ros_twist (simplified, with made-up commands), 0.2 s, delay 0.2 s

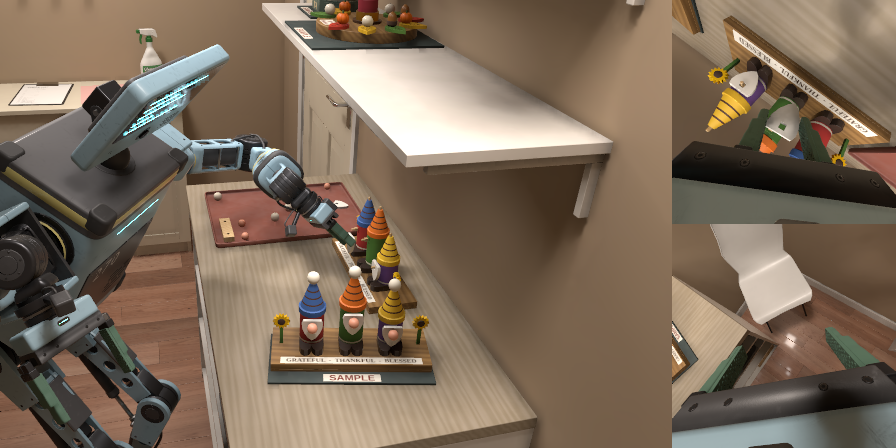R 368 -472 267, 55 -14 -82, -25 -97 0, 110. L 552 333 105, 73 12 -68, -51 75 -42, 43. Base. Camera 840 -1062 920, -20 86 -48, 97 25 5

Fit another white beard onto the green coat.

right_twist: {linear: {x: 0.000, y: 0.000, z: 0.000}, angular: {x: 0.00, y: 0.00, z: 0.00}}
right_gripper: {position: 0.110}
left_twist: {linear: {x: 0.004, y: -0.002, z: 0.002}, angular: {x: 0.02, y: 0.01, z: -0.01}}
left_gripper: {position: 0.034}
cmd_vel: {linear: {x: 0.000, y: 0.000}, angular: {z: 0.00}}
